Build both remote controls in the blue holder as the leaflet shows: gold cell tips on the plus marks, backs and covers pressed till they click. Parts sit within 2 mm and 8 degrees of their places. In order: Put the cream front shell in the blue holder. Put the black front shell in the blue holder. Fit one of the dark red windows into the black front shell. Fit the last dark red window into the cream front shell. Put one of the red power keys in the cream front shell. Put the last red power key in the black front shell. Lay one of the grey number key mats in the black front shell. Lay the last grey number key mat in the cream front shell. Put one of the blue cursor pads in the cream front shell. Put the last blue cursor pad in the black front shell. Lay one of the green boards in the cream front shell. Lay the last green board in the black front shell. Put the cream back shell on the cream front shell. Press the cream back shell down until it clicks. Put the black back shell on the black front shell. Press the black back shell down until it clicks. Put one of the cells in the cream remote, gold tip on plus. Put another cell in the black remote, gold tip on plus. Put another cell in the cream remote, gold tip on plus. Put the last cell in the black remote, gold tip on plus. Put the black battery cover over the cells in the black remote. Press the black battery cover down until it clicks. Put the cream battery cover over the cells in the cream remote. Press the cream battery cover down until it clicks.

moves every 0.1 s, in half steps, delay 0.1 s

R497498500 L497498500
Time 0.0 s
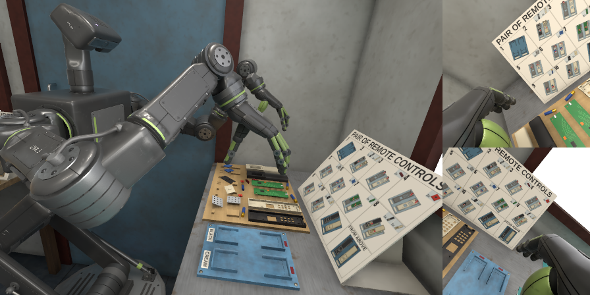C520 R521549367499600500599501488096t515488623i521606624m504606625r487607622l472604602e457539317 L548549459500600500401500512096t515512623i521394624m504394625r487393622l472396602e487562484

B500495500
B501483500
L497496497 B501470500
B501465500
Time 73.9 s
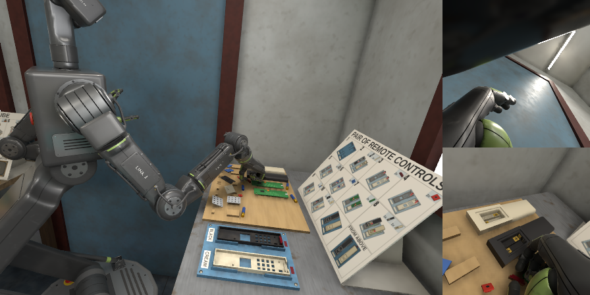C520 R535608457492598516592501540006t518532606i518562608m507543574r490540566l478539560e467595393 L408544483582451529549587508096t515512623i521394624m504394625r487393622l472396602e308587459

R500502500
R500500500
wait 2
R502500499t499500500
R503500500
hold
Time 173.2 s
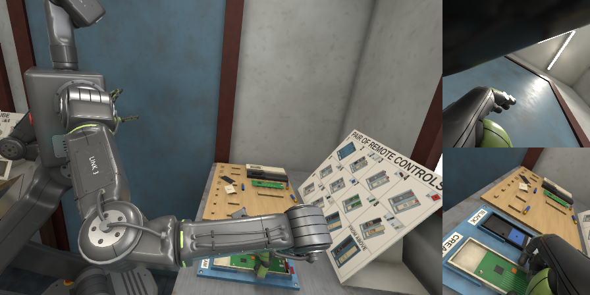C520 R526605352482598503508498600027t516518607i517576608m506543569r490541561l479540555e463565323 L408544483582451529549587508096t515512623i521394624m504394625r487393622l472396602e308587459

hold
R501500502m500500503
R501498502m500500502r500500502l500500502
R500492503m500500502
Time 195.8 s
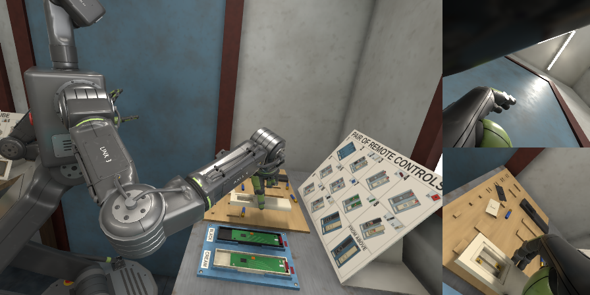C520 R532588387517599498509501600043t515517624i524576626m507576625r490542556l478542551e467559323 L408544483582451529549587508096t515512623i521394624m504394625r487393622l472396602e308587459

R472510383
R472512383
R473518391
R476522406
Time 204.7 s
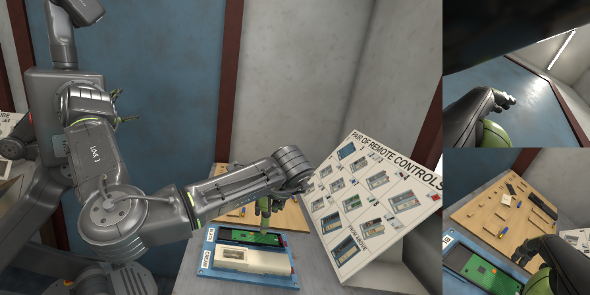C520 R532590376498600499509501600058t515510624i524583626m506583625r490540566l478539559e469554322 L408544483582451529549587508096t515512623i521394624m504394625r487393622l472396602e308587459

R524494594502502499500
R522494595e545534557
R524494599e546554574
R526494611e550546587
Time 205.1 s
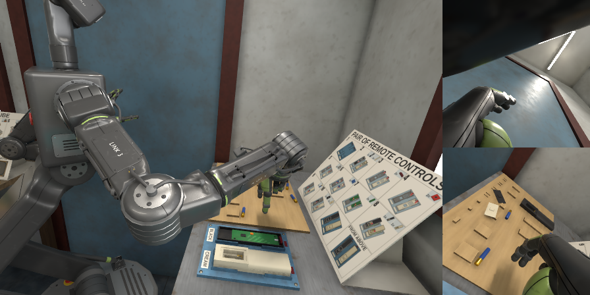C520 R537589397498600499510501600058t515510624i524583626m506583625r490540566l478539559e479558333 L408544483582451529549587508096t515512623i521394624m504394625r487393622l472396602e308587459

R528494619
R530494628
R529494629
R529494629499502498500
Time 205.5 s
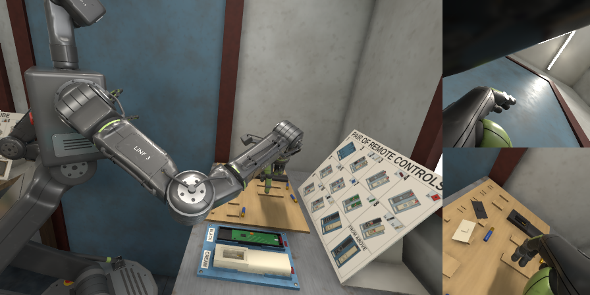C520 R543588423498600499510501600058t515510624i524583626m506583625r490540566l478539559e490563356 L408544483582451529549587508096t515512623i521394624m504394625r487393622l472396602e308587459

R529496627
R529500627
R530506625
R527514615
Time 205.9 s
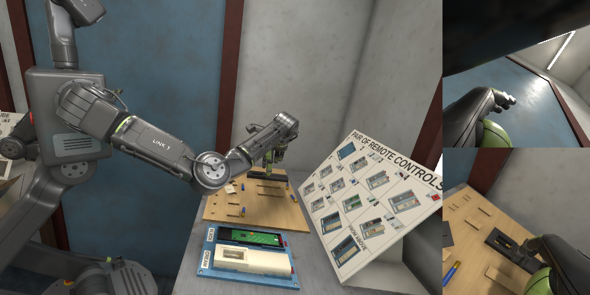C520 R550588451498600498510502599058t515510624i524583626m506583625r490540566l478539559e497560382 L408544483582451529549587508096t515512623i521394624m504394625r487393622l472396602e308587459

R522524601
R515532572
R509538537
R505530512
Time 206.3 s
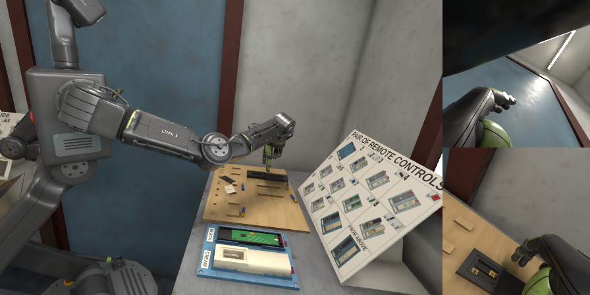C520 R553594467498600498510502599058t515510624i524583626m506583625r490540566l478539559e497555398 L408544483582451529549587508096t515512623i521394624m504394625r487393622l472396602e308587459

R501514502
hold
R499500498
hold
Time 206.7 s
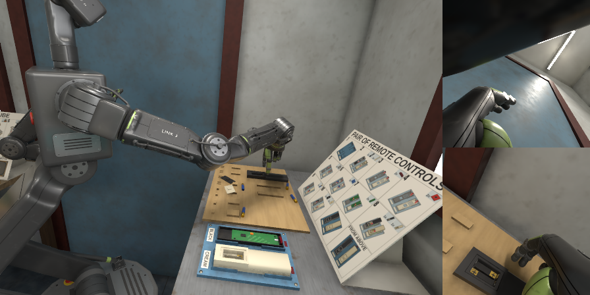C520 R554596467499600499510501599058t515510624i524583626m506583625r490540566l478539559e497556399 L408544483582451529549587508096t515512623i521394624m504394625r487393622l472396602e308587459

hold
hold
R497498497
hold
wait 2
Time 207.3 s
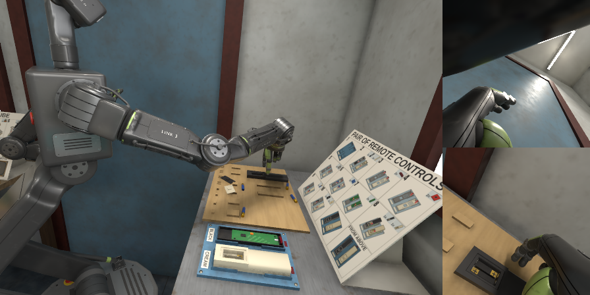C520 R554596467499600499510501599058t515510624i524583626m506583625r490540566l478539559e497557398 L408544483582451529549587508096t515512623i521394624m504394625r487393622l472396602e308587459

R498518501498500501500
R497534503
R497534503
R500522500
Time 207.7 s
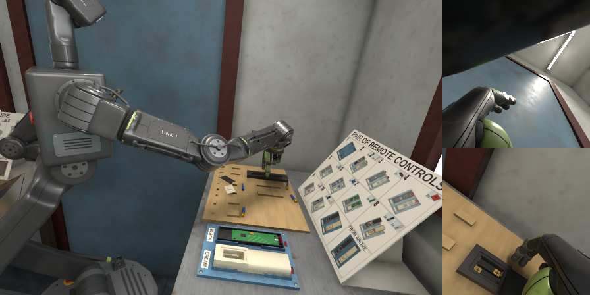C520 R553601467498600498510502599058t515510624i524583626m506583625r490540566l478539559e496558399 L408544483582451529549587508096t515512623i521394624m504394625r487393622l472396602e308587459

R500512500
R497506500
hold
R500498500
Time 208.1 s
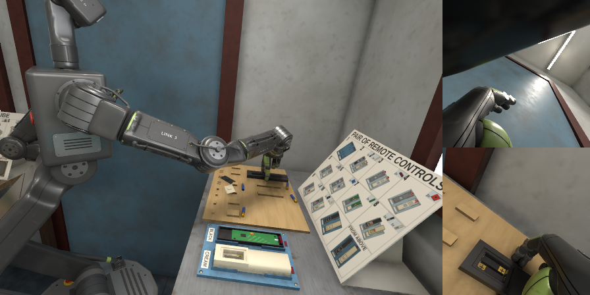C520 R553604467498600498510502599058t515510624i524583626m506583625r490540566l478539559e495559399 L408544483582451529549587508096t515512623i521394624m504394625r487393622l472396602e308587459

hold
hold
Rt500507500i500494500m500494500
Rt500512500i500488500m500488500
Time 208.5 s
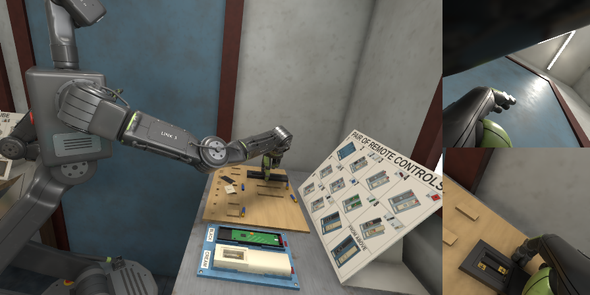C520 R553604467498600498510502599056t515511624i524582626m506582626r490540566l478539559e495559399 L408544483582451529549587508096t515512623i521394624m504394625r487393622l472396602e308587459

Rt500502500i500499500m500499500
Rt501506499i500499499m500498499r500500499l501500499
Rt501511498i499497499m500497498r500500497l501501498
Rt501515498i499493499m500493498l501501497
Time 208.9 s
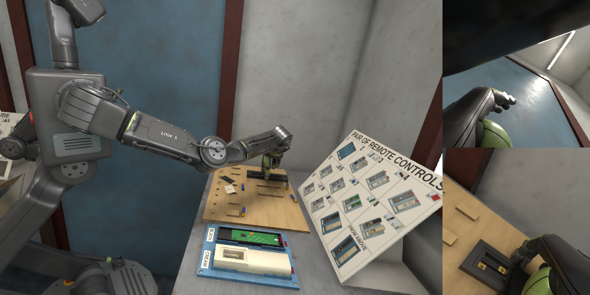C520 R553604467498600498510502599045t515518624i524578625m506578625r490540565l479539558e495559399 L408544483582451529549587508096t515512623i521394624m504394625r487393622l472396602e308587459

Rr500500497
Ri500493499m500492498r500500497l500500498
Rr500500497l500500498
Rt500513498m500492499r500500497l500500498
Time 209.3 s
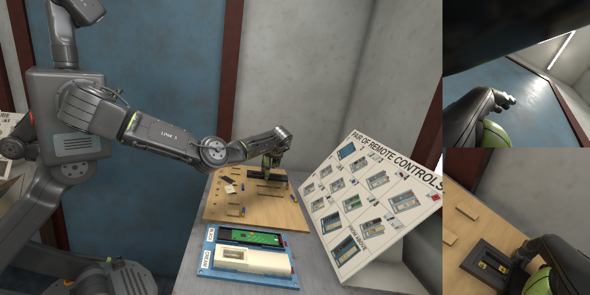C520 R553604467498600498510502599043t515519624i524577625m506577625r490540561l479540555e495559399 L408544483582451529549587508096t515512623i521394624m504394625r487393622l472396602e308587459

Rr500500497l500501498
R499494498
R499490498r500501498l500501498
R500484500
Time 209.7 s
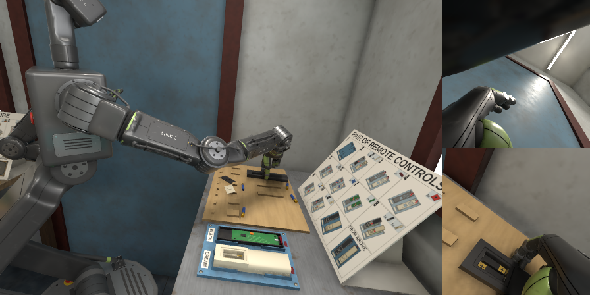C520 R553603467498600498510502599043t515518624i524577625m507577625r490540558l478541553e495559399 L408544483582451529549587508096t515512623i521394624m504394625r487393622l472396602e308587459

R498476501
R498472501t501514498r499501499l500501499
R499472498
R499480498
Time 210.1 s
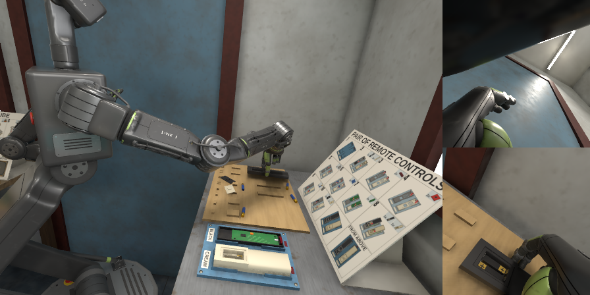C520 R553598467498600498510502599043t515519624i524577625m507577625r490542557l478542552e496557399 L408544483582451529549587508096t515512623i521394624m504394625r487393622l472396602e308587459

Rr500501499l500500499
hold
hold
R491482478
R483464451
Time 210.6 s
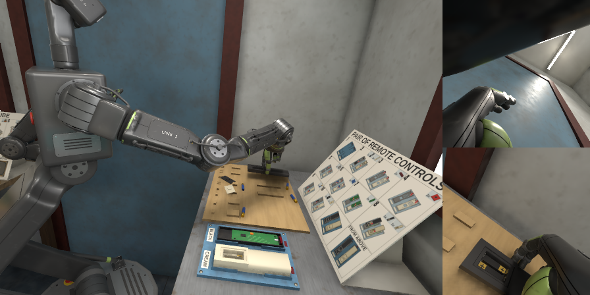C520 R553597467498600498510502599043t515519624i524577625m507577625r490542556l478542551e496558396 L408544483582451529549587508096t515512623i521394624m504394625r487393622l472396602e308587459

R474462416
R466472394499498498500
R462480381e485522377
R461484380
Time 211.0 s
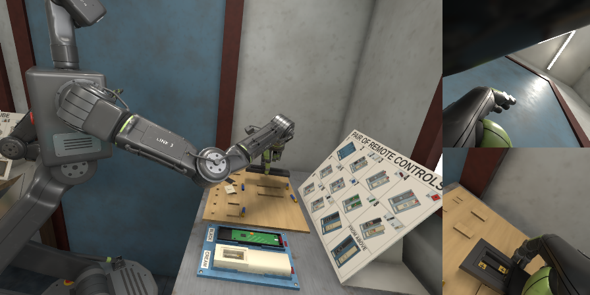C520 R547590448500600498510502599043t515519624i524577625m507577625r490542556l478542551e495563374 L408544483582451529549587508096t515512623i521394624m504394625r487393622l472396602e308587459

R459490381
R461494383
R462496381500500500500
R462498381
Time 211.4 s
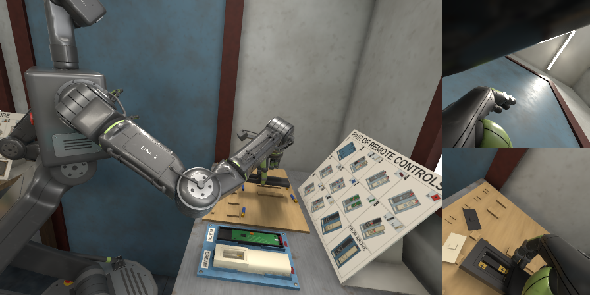C520 R539588422500600498510502599043t515519624i524577625m507577625r490542556l478542551e487564348 L408544483582451529549587508096t515512623i521394624m504394625r487393622l472396602e308587459

R463502389
R466504394498498501500
R468504403e442476426
R470508409e442512452
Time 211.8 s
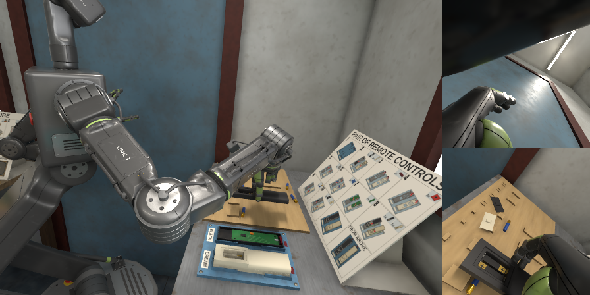C520 R531589397501600498509502600043t515519624i524577625m507577625r490542556l478542551e474557328 L408544483582451528549587508096t515512623i521394624m504394625r487393622l472396602e308587459

R472514408497500500500e438532466
R473522409
R475528421
R483536451
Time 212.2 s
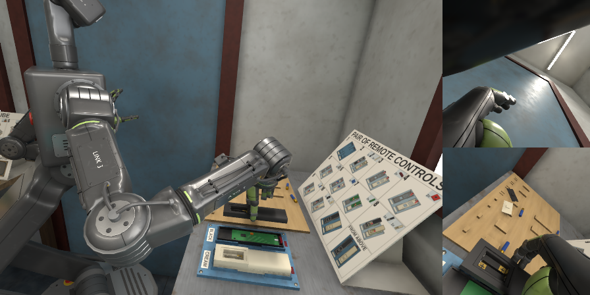C520 R525592378502600498509502600043t515519624i524577625m507577625r490542556l478542551e461564322 L408544483582451529549587508096t515512623i521394624m504394625r487393622l472396602e308587459

R494534478
R500520494
hold
hold
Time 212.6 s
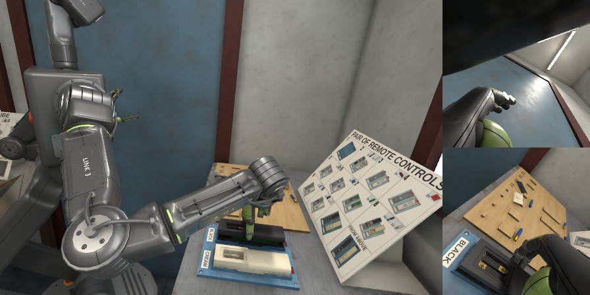C520 R523598373501600497509503600043t515519624i524577625m507577625r490542556l478542551e459567321 L408544483582451529549587508096t515512623i521394624m504394625r487393622l472396602e308587459

Rt502514498r500501500
hold
R501500504
R502500506
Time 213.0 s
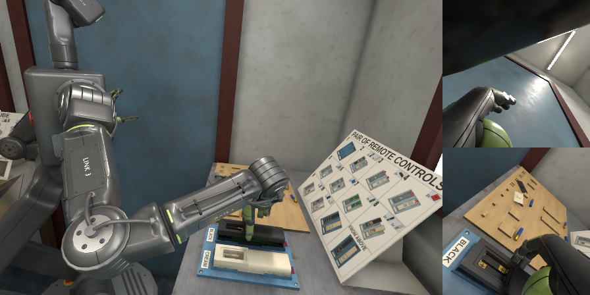C520 R523598373501600497510503600043t516519624i524577625m507577625r490543556l478542551e459567322 L408544483582451529549587508096t515512623i521394624m504394625r487393622l472396602e308587459

hold
hold
R500502503500498500500
R500508503
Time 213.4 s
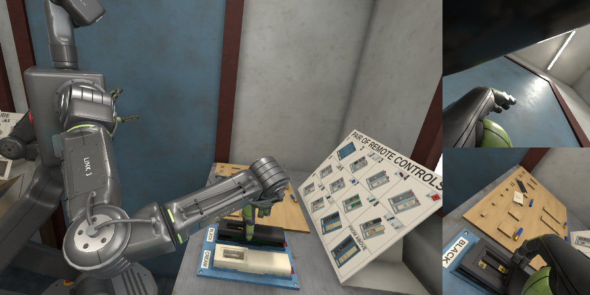C520 R524598373501600497509503600043t516519624i524577625m507577625r490543556l478542551e459566322 L408544483582451529549587508096t515512623i521394624m504394625r487393622l472396602e308587459

R500508503500498500500
hold
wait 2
R500500503
R500502503499500498500
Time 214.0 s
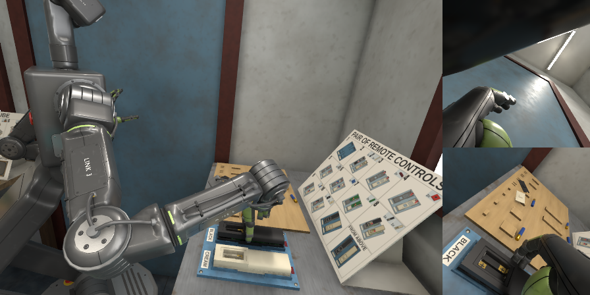C520 R524600373501600497508503600043t516519624i524577625m507577625r490543556l478542551e459567322 L408544483582451529549587508096t515512623i521394624m504394625r487393622l472396602e308587459

R501502502
R501502502
hold
R500502503
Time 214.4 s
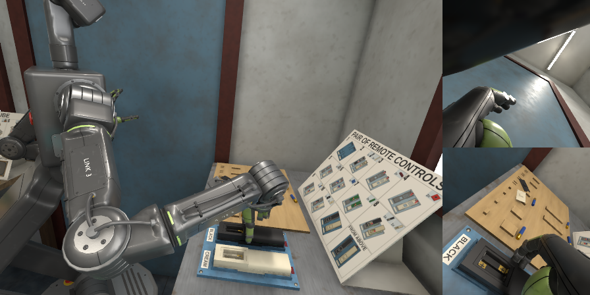C520 R524600373502600497508503600043t516519624i524577625m507577625r490543556l478542551e459567322 L408544483582451529549587508096t515512623i521394624m504394625r487393622l472396602e308587459

hold
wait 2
Rt500507499i500497500m500496499
Rt499500500i500499500m500499500
Rt500498500i500502500m500502500
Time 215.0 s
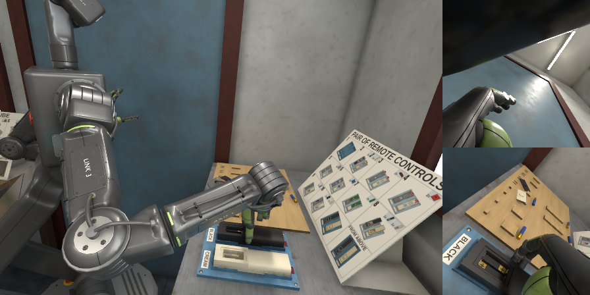C520 R524601373502600497508503600045t515518624i524577625m507577625r490543556l478542551e458567322 L408544483582451529549587508096t515512623i521394624m504394625r487393622l472396602e308587459

Rt500496500i500504500m500504500
Rt500493500i500507500m500506500r500499502l500499501
Rt500494500i500504500r500497504l501497503
Rt500497500m500502500r500499505l500499504
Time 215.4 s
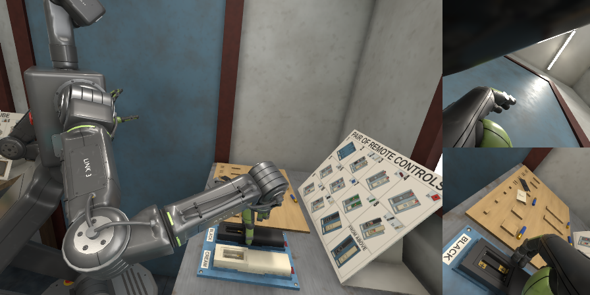C520 R524601373502600497508503600057t515511625i524583625m507583626r490542558l478540552e458567322 L408544483582451529549587508096t515512623i521394624m504394625r487393622l472396602e308587459

Rr500499503l501499503
R500496503r500500502l501499505
R500492503r500500502
R500486503r500500502l500500504
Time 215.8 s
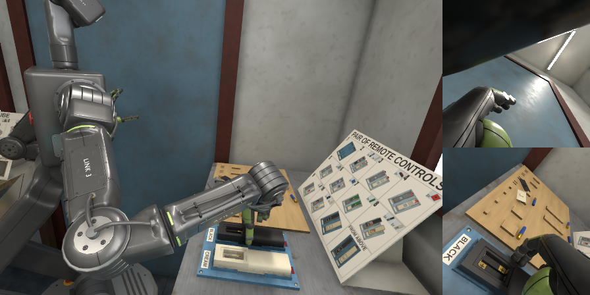C520 R523600373502600497508503600057t515511624i524583625m507583626r490541562l479539557e459567322 L408544483582451529549587508096t515512623i521394624m504394625r487393622l472396602e308587459

R500478503r500500502
R501476502r500500502
R501480502r500500502
R501486502r500500502
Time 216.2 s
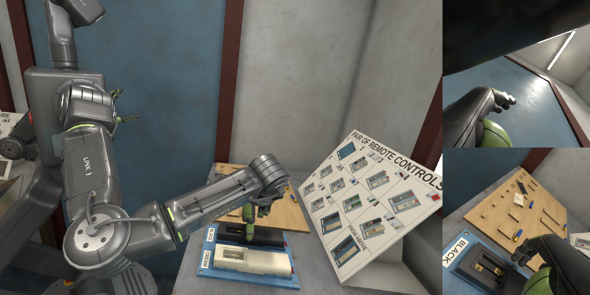C520 R523596373502600497508503600057t515511624i524583625m507583626r490541564l478539560e459566321 L408544483582451529549587508096t515512623i521394624m504394625r487393622l472396602e308587459

hold
Rr500499501
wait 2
R503500503501500502500t500512500i499488500m500488500
R505502503503502503500
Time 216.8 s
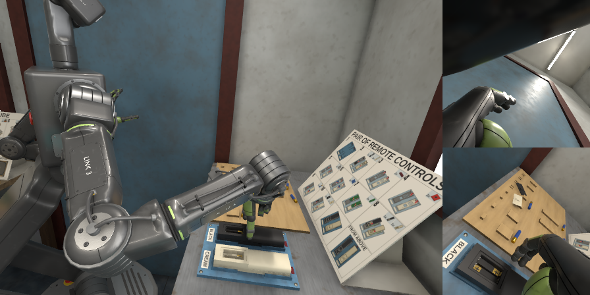C520 R524595373501600497508503600052t515513625i524581625m507580626r490540566l478539560e460565321 L408544483582451529549587508096t515512623i521394624m504394625r487393622l472396602e308587459

R507502502t500511500i500488500m500487500
R505502503503500503500t500510500i500490500m500494500
R505500503503500503500t500503500i500496500m500494500
R507502502501502502500t500504500i500496500m500496500
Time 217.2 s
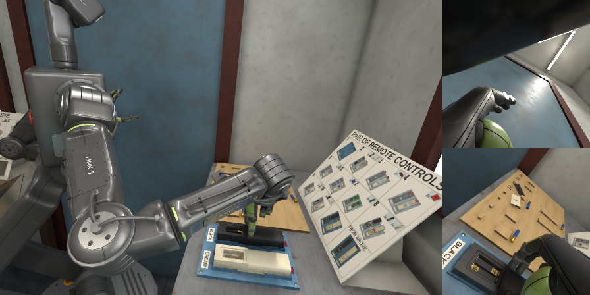C520 R525596373499600499509501600026t515526625i524566625m507568626r490540566l478539560e461565322 L408544483582451529549587508096t515512623i521394624m504394625r487393622l472396602e308587459

R504504502t500504499m499497499
R501510502t501517495i499491498m499492497r500501498l501500498
R500512503t500506499i500497500m500496499r500501500l501500500
R500514503t501513496i499494498m500493498r500500498l500500498
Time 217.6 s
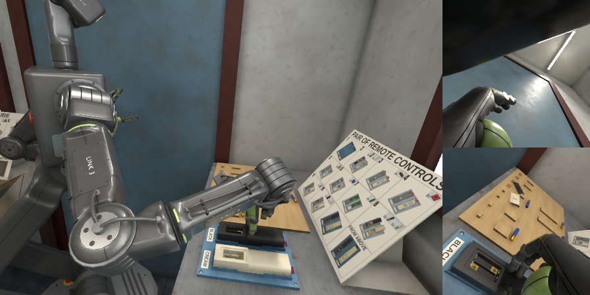C520 R525597373499600500510500600008t516537622i523560624m506560624r490541565l479539559e461566322 L408544483582451529549587508096t515512623i521394624m504394625r487393622l472396602e308587459

R501518502t499492502i501504501m500504501r500500501l500500501
R500524500t499491502i501506501
R502526499t499487504i501507503m500505502
R500530497t499486504i501508503m500504502
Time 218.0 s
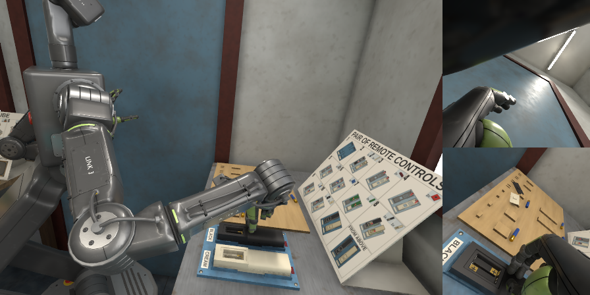C520 R526598374500600501510499600007t516539621i523559623m506562624r490541566l479539559e461566323 L408544483582451529549587508096t515512623i521394624m504394625r487393622l472396602e308587459

R500530497t498484504i501509503
Rt498482504i501511503m501504502
Rt498480504i501513503m501505502
Rt498479504i501514503
R500528497t498471503i501521503m501512502
R499518496t498462502i501529502m500520502
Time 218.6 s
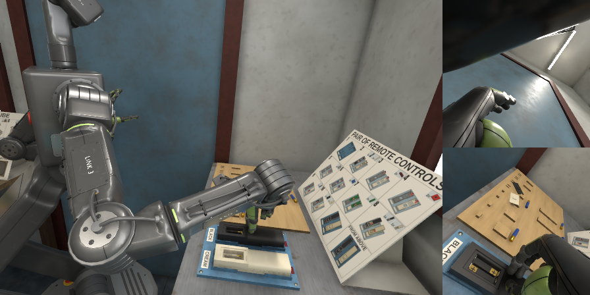C520 R526598374500600501510499600009t516537622i523560624m506562624r490541566l479539559e461566323 L408544483582451529549587508096t515512623i521394624m504394625r487393622l472396602e308587459

R499504496t498461501i501530501m500520502
R499494496t498467499i501515500m500507500
R503474500t500495499i500494499m500497499
R510460502t500515500i500488500m500494499
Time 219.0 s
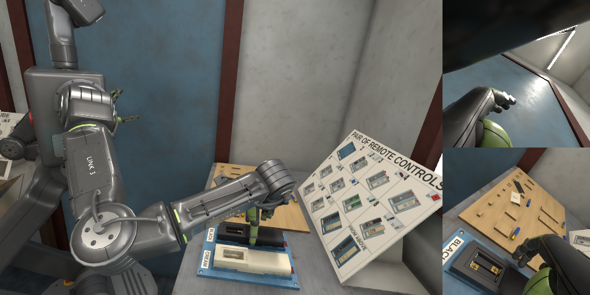C520 R526597373499600500510501600072t514497624i524588626m507581626r490541566l479539559e461565322 L409544483582451529549587508096t515512623i521394624m504394625r487393622l472396602e308587459

R518458503t501520501i500490500
R514474501t501515500
hold
R501498502
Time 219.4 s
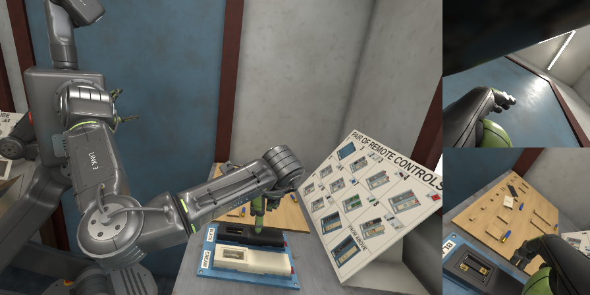C520 R528591373499600499510501600044t515517624i524576626m507576625r490541566l479539559e464562322 L408544483582451529549587508096t515512623i521394624m504394625r487393622l472396602e308587459

hold
hold
Rt500497501i499504501m499495498
Rt500488502i497514502m498480487
Rt500478501i495523500m499473471
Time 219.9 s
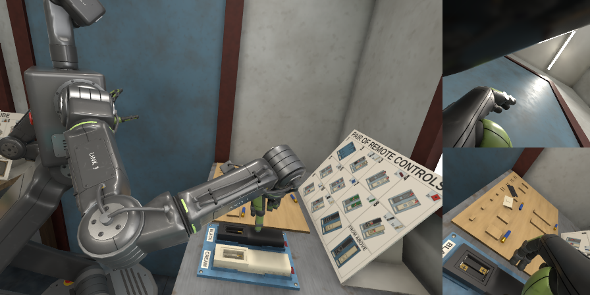C520 R528591373499600499510501600044t515516625i524578626m506572624r490541566l479539559e464562322 L408544483582451529549587508096t515512623i521394624m504394625r487393622l472396602e308587459

Rt500475498i494524497m501475457
Rt500482497i494515496
hold
Rm500499494
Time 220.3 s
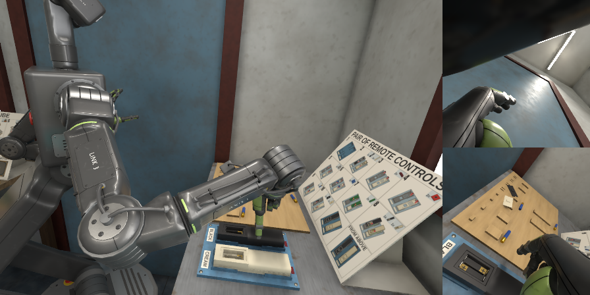C520 R528591373499600499510501600068t515490624i516603625m506543580r490541566l479539559e464562322 L408544483582451529549587508096t515512623i521394624m504394625r487393622l472396602e308587459

Rm500501495
R501498507501500502500t500505501i499494500
R498498525501502504500t500511501i499488500
R497500545501504507500t500514501i500491500
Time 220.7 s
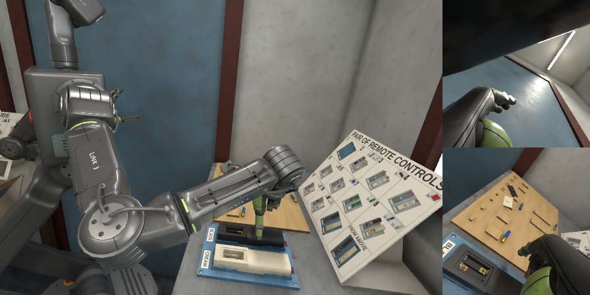C520 R528591374498600500510500600064t515491624i515597626m506544574r490541566l479539559e465562323 L408544483582451529549587508096t515512623i521394624m504394625r487393622l472396602e308587459

R498500555501506510500t500512497i500495498
R498500558501506510500t500511491i500493488e521488508
R495500558501506510500t501512484i501490483e522488510
R495502558502506509500t501514495i501491499m500499499r500500499l500500499
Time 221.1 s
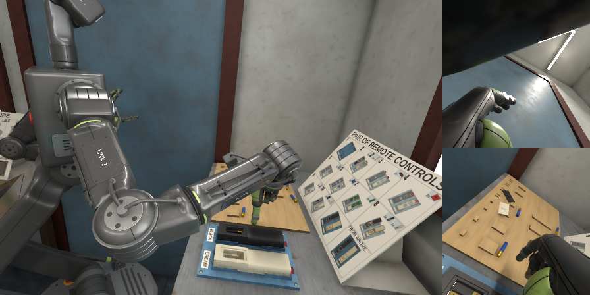C520 R527591385491600500514501599040t515509619i515583619m506544574r490541566l479539559e470559325 L408544483582451529549587508096t515512623i521394624m504394625r487393622l472396602e308587459

R498506558502508509500t499500498i500500497m500499500r500499500l500499500
R498514555502508509500t499500498i500499498l500500501
R498526549502506509500t500509494i501489493m500500499r500500499l500500499
R498536540501504507500t500499496i500500495m500501500r500501500l500501500
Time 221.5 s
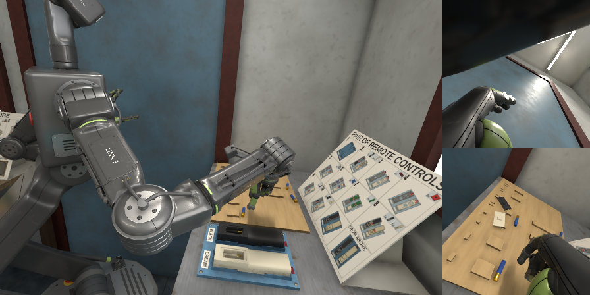C520 R526593397484599502519501598031t515515612i515579613m506543574r490540566l479539560e474562330 L408544483582451529549587508096t515512623i521394624m504394625r487393622l472396602e308587459

R500540524t500504500i500496498m500500499r500500499l500500499
R499536511t501511498i502490496m500500497r500500498l501500498
R498522504t500499500i500500499m500500501r500500501l501500500
R500508503t500493498i499508500l500500501
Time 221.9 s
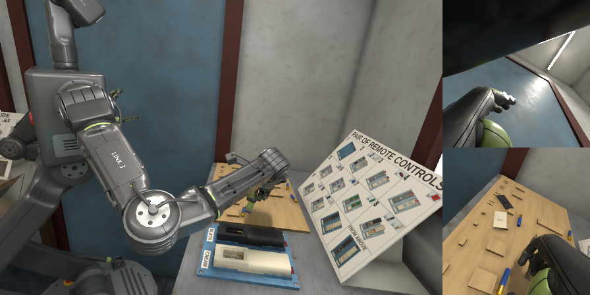C520 R526601401482598503520501598016t516525610i517569609m506543572r490540564l479539558e474566332 L408544483582451529549587508096t515512623i521394624m504394625r487393622l472396602e308587459

hold
Ri499505500
R498500501
R491512502501502502500
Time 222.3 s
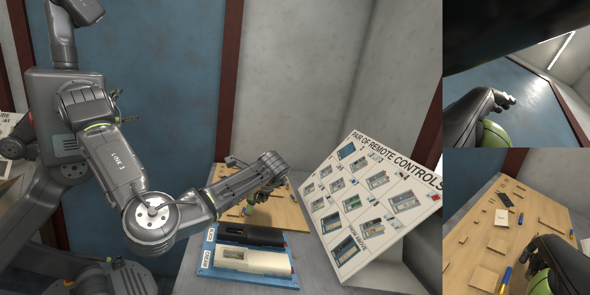C520 R526602401482598503520501598031t515515608i515579609m506544574r490540566l478539559e474566332 L408544483582451529549587508096t515512623i521394624m504394625r487393622l472396602e308587459

R487524503
R490524504
R497516503
R501510504
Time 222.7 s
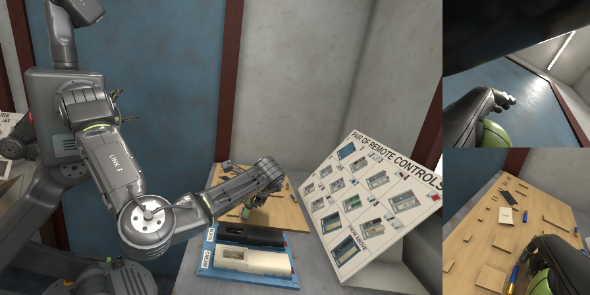C520 R524606401481598504521500598031t515515608i516579609m506544574r490540566l478539559e472568332 L408544483582451529549587508096t515512623i521394624m504394625r487393622l472396602e308587459

R500506503
R501502502
hold
hold
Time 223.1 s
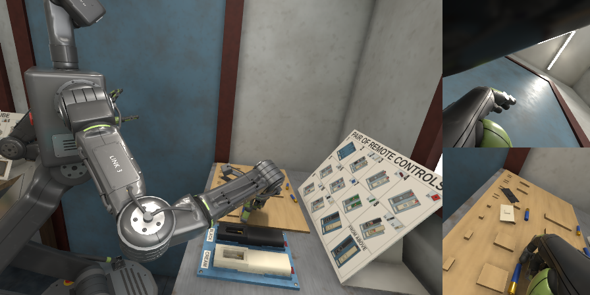C520 R524608401481598504521500598031t515515608i516579609m506544574r490540566l478539559e472568332 L408544483582451529549587508096t515512623i521394624m504394625r487393622l472396602e308587459

hold
Rt502509498i501495498
hold
Rt501503498
Rt499498499i500497499
Rt499500500i501495499m500500497r500500498l501500498
